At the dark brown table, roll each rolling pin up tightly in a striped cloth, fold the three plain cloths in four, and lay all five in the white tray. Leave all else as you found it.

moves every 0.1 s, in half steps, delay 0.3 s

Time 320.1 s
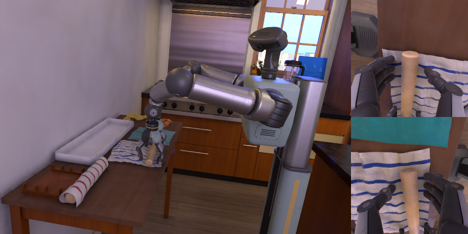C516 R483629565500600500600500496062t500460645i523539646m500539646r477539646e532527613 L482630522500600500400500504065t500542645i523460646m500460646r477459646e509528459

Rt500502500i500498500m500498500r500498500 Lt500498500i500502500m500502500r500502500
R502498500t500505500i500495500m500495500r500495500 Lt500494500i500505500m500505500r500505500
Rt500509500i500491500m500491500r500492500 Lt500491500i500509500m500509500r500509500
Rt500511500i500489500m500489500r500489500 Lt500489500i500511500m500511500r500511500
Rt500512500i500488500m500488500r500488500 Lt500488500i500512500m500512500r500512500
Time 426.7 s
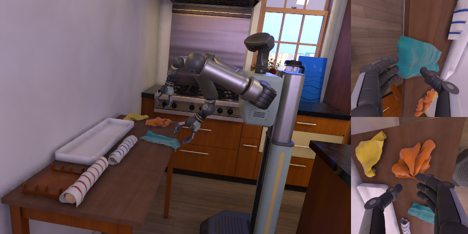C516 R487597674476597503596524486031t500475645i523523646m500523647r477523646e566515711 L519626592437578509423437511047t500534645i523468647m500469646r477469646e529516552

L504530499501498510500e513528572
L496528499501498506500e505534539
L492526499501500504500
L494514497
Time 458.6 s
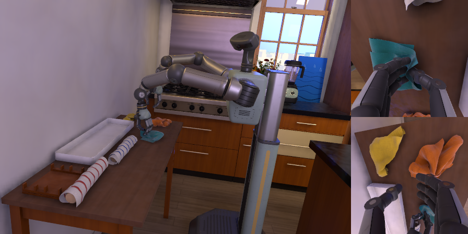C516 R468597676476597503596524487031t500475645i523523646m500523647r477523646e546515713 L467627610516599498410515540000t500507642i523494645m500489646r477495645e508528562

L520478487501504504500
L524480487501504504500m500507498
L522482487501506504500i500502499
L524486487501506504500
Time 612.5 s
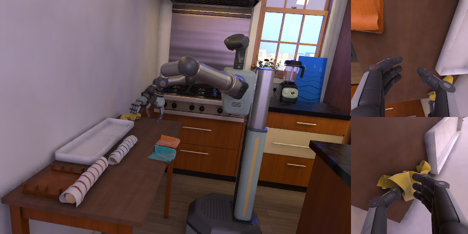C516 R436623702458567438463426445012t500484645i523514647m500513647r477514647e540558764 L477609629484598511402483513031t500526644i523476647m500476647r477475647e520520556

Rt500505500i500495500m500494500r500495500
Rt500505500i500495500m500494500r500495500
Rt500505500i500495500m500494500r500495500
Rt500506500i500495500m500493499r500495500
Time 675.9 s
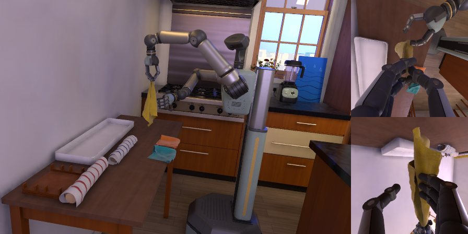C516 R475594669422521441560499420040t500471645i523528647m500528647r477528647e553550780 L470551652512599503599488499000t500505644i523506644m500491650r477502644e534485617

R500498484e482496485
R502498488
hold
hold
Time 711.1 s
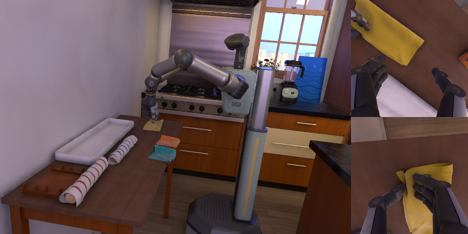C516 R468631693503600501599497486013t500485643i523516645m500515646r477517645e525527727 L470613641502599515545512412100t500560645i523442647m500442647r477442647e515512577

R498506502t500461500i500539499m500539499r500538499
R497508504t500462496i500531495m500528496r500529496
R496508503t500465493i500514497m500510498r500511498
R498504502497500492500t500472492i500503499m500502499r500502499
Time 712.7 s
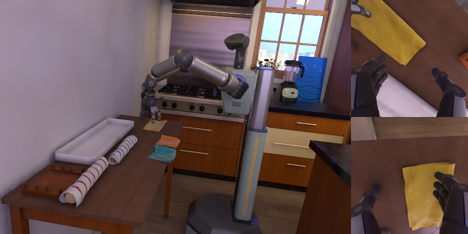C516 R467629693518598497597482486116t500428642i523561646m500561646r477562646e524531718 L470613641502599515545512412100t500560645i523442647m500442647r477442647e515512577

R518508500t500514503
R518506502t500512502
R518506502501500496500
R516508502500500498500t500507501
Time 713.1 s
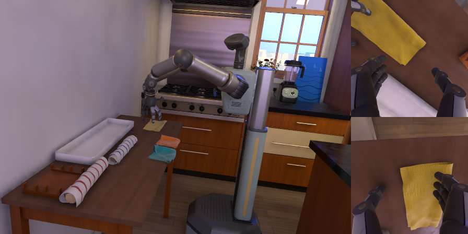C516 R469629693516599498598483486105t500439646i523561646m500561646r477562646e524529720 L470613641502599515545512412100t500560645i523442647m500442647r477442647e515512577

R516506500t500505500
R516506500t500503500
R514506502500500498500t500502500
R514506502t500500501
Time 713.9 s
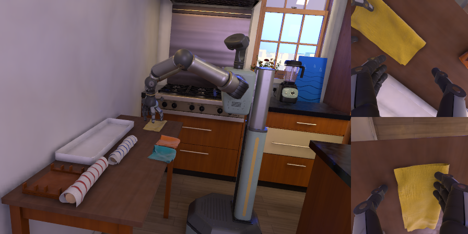C516 R472629693515599498598485486104t500440646i523561646m500561646r477562646e525528725 L470613641502599515545512412100t500560645i523442647m500442647r477442647e515512577

Rt500502500
hold
hold
R512500502502500502500t500503500
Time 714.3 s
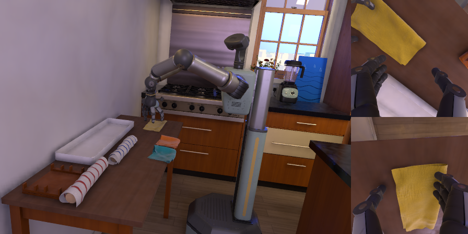C516 R473629693515599498598485486106t500437645i523561646m500561646r477562646e525527726 L470613641502599515545512412100t500560645i523442647m500442647r477442647e515512577

R520496503503500506500
R524494503503500508500t500501500e506496529
R526496501t500499499
R526500499500500502500t500498499
R522502499500500502500t500498500
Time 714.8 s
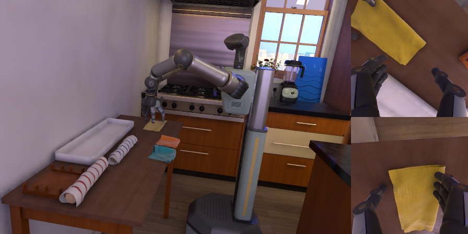C516 R476628693510599499598490486104t500440645i523561646m500561646r477562646e527526731 L469613641502599515545512412100t500560645i523442647m500442647r477442647e515512577

R514502500499500504500
R508504499501500504500
R506506501501500504500
R506506501499500504500
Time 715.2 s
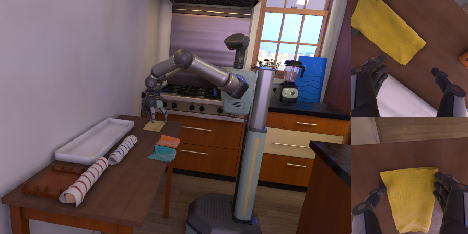C516 R480629693508600499599492486106t500438645i523561646m500561646r477562646e528525736 L469613641502599515545512412100t500560645i523442647m500442647r477442647e515512577

R504508501499500504500
R504508501501500504500
R504506501
R504504501500500500500
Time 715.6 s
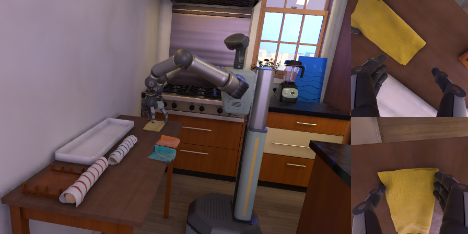C516 R480630693505600500599495486106t500437645i523561646m500561646r477562646e528526737 L470613641502599515545512412100t500560645i523442647m500442647r477442647e515512577

hold
hold
R500504502t500504500i500495500m500495500r500495500
R498504502t500507500i500492500m500492500r500492500
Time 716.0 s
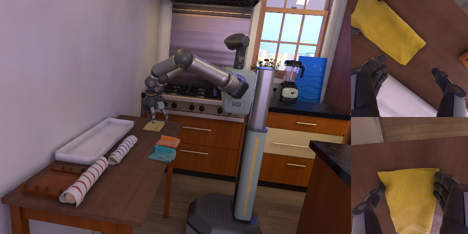C516 R480631693503600500599498486106t500437645i523561646m500561646r477562646e528526738 L470613641502599515545512412100t500560645i523442647m500442647r477442647e515512577

R496504501t500510500i500489500m500489500r500489500
R496504501t500511500i500494500m500494500r500494500
R498504502i500494500m500494500r500494500
R500502502t500507501i500499501m500499501r500499501
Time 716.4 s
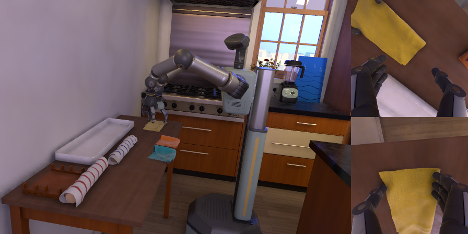C516 R479631693502600500599498486095t500441645i523554646m500554646r477555646e528526737 L470613641502599515545512412100t500560645i523442647m500442647r477442647e515512577

R500502502t500501501i500496500m500496500r500496500
R498502502t500506501i500493500m500493500r500493500
R498504502t500509501i500491500m500491500r500491500
R496504501t500510500i500491500m500492500r500491500
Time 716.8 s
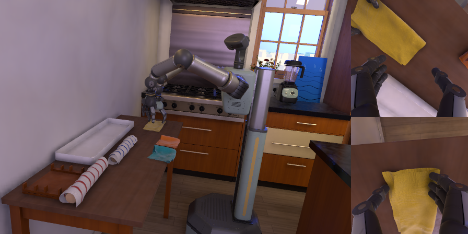C516 R478631693503600500599498486086t500446645i523550647m500550647r477550647e528526737 L470613641502599515545512412100t500560645i523442647m500442647r477442647e515512577

Rt500510500i500493500m500493500r500492500
Rt500507500i500495500m500495500
Rt500505500i500496500m500496500
Rm500497500r500497500
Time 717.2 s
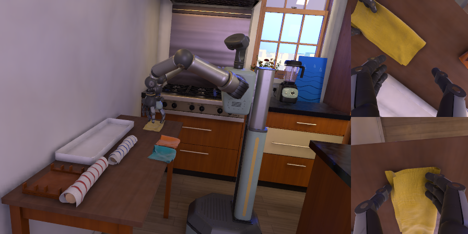C516 R476631693502600500599498486070t500452645i523540646m500540646r477540646e527526736 L469613641502599515545512412100t500560645i523442647m500442647r477442647e515512577

hold
Rt500503500i500498500
Ri500499500m500499500
R506502501500500502500i500501500m500501500r500501500
R506500501501500508500t500502500i500505500m500504500r500505500
R506496503500500512500i500507500m500507500r500507500
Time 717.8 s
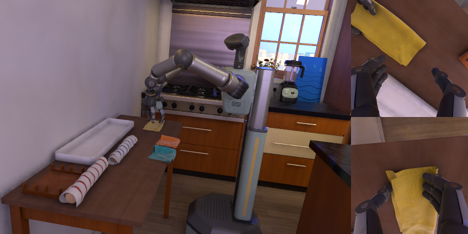C516 R476631693502600500599498486065t500454645i523536647m500536646r477536646e527526736 L470613641502599515545512412100t500560645i523442647m500442647r477442647e515512577

R504496501500500514500i500507500m500507500r500507500
R502496500502500512500i500506500m500506500r500505500
R502494500503500510500i500505500m500505500
R502492500r500503501
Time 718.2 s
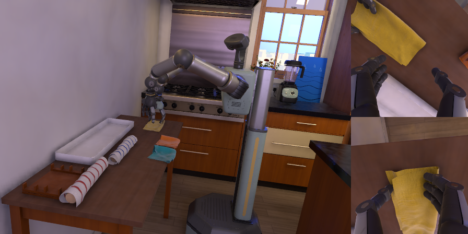C516 R477630693494600501599506485068t500455645i523540646m500541646r477541646e529525740 L470613641502599515545512412100t500560645i523442647m500442647r477442647e515512577

R500488500i500503501r500502501
R500484502i500500501m500499500r500499500
R500482502i500498500
R500480500m500498500
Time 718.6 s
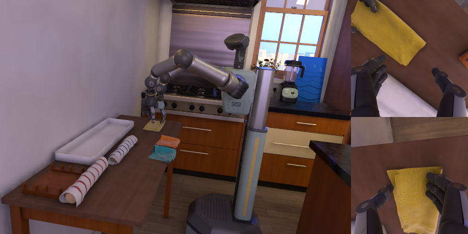C516 R476629693490599502598511486072t500455645i523545646m500545646r477545647e530524741 L469613641502599515545512412100t500560645i523442647m500442647r477442647e515512577

R502478500
R504476503
R505476507498500500500
R508474513496500501500 L503498504498508502500
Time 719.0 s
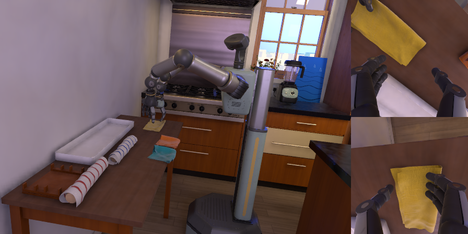C516 R476625693489599502598511486071t500455645i523543647m500544646r477543647e530522741 L470613641502599515545512412100t500560645i523442647m500442647r477442647e515512577

R512472518496500503500 L507500509497516504500
R513468522496500503500 L510500517497520504500
R513468522496500503500 L511500524498522502500
R515472522497500504500 L512500528498522502500e497492538
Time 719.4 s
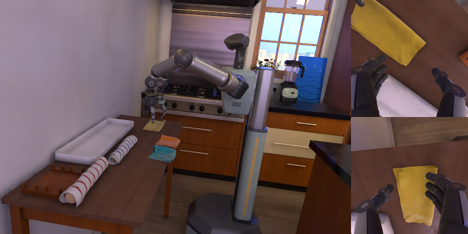C516 R477619696488599500598512485071t500455645i523543646m500543646r477543647e533519746 L470613642502599514540512409100t500560645i523442647m500442647r477442647e515512578

R515474522497500504500 L514502532497520504500
R517476522e521484525 L515502536497520504500
R517476522498500502500 L517502539497520504500
R519478523498500502500 L515504538497520504500
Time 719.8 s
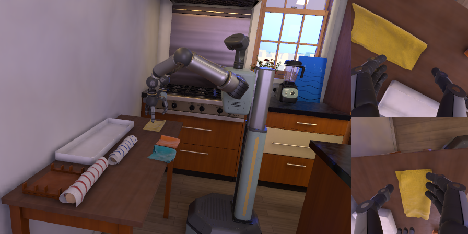C516 R480613701485599497598514485070t500455645i523543646m500543646r477543647e538516754 L472613648502599512524511404100t500560645i523442647m500442647r477442647e514510584

R521478523497500504500 L513504536498520502500
R523480521 L513504536498520502500
R525482522500500502500 L512504534497520504500
R527482524499500504500 L508506529496516503500
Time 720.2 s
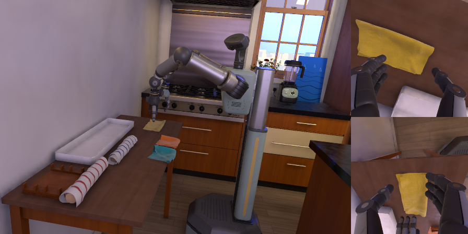C516 R484608706483598495598516485070t500455645i523543646m500543646r477543647e544513760 L475615657502600509509509401100t500560645i523442647m500442647r477442647e514510592

R529482526 L506510527496512501500
R531482526500500502500 L506514527496512501500
R531484524499500504500 L504516527496512501500
R533484525 L505518525496512501500
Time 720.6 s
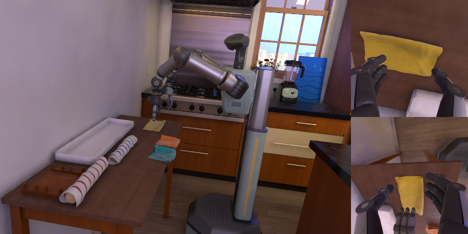C516 R489605711481598495597518485070t500455645i523543646m500543646r477543647e551511767 L477616664501600506496506400100t500560645i523442647m500442647r477442647e513510601

R531486524500500502500 L505518523498512502500
R520492515 L504512513
L504504503500502500500
hold
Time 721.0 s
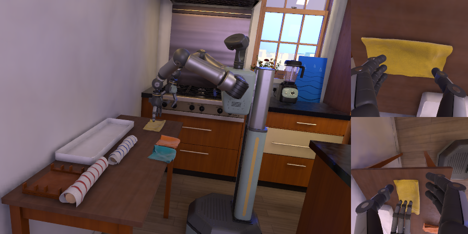C516 R496602717478597494597520485070t500455645i523543646m500543646r477543647e558511775 L477620670501600503487503401100t500560645i523442647m500442647r477442647e513513609

hold
hold
hold
hold
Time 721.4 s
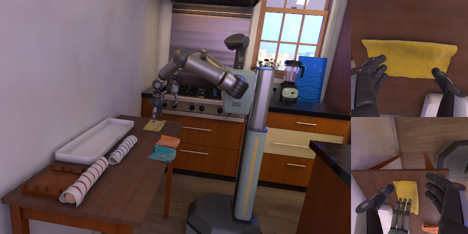C516 R497601718479598494597520485070t500455645i523543646m500543646r477543647e559511775 L477621670501600503486503401100t500560645i523442647m500442647r477442647e513513610

L501498496
hold
hold
hold
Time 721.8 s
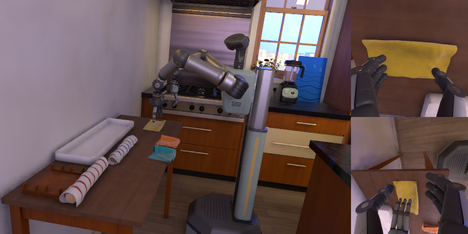C516 R497601718479598494597520485070t500455645i523543646m500543646r477543647e559511775 L477621670501600503486503401100t500560645i523442647m500442647r477442647e513513610

L502508500
L500520502
L500526502
L500524502
L500520500
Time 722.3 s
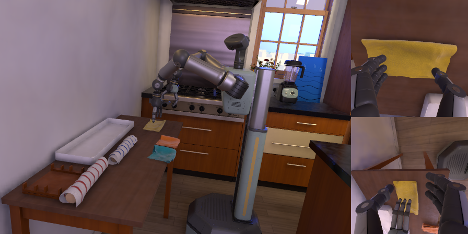C516 R497601718479598494597520485070t500455645i523543646m500543646r477543647e559511775 L477622670501600503486503401100t500560645i523442647m500442647r477442647e512515610

L500520500e492526503
L502520498
L502520498
L502518498
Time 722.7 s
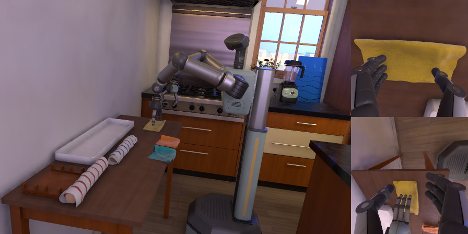C516 R497601718479598494597520485070t500455645i523543646m500543646r477543647e559511775 L477628671501600503486503401100t500560645i523442647m500442647r477442647e511519611

L502514498
hold
R500498498
L503506494502506500500t500499500
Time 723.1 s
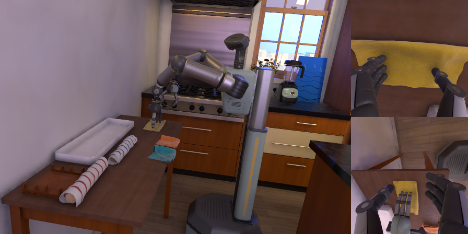C516 R497601718479598494597520485070t500455645i523543646m500543646r477543647e559511775 L477632671501600503486503401100t500560645i523442647m500442647r477442647e510522612

L503504492502510500500
L503504490502514498500
L504504488502516498500e496508487
L504504488502518500500e492516481
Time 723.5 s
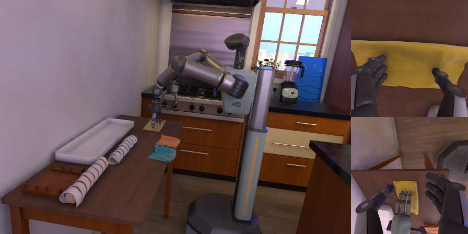C516 R497601718479598494597520485070t500455645i523543646m500543646r477543647e559511775 L477632671500600502483502401100t500560645i523442647m500442647r477442647e510522612

L506504489504520501500t500501500
L508504487504522499500
L508504487502524498500
L508504485502524498500
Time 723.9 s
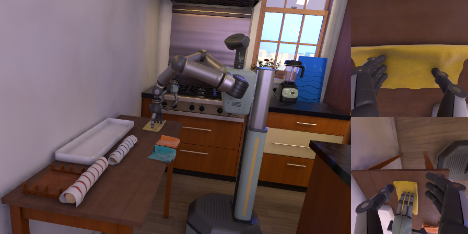C516 R497601718479598494597520485070t500455645i523543646m500543646r477543647e559511775 L478632669501600501471501404099t500559645i523442647m500442647r477442647e510522610

L510504485502524498500
L510504485502526498500
L512504485502526498500e494510481
L512504483502528498500t500501500
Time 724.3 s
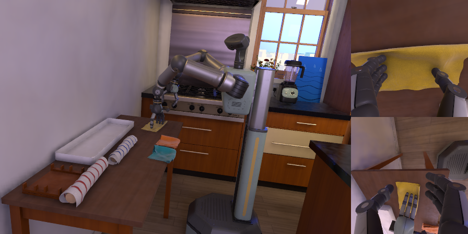C516 R497601718479598494597520485070t500455645i523543646m500543646r477543647e559511775 L479632667501600501455502411099t500559645i523442647m500442647r477442647e510521608

L513504482502528498500
L514504484502528498500t500502500
L516504484502528498500
L517504482502530498500e498504484
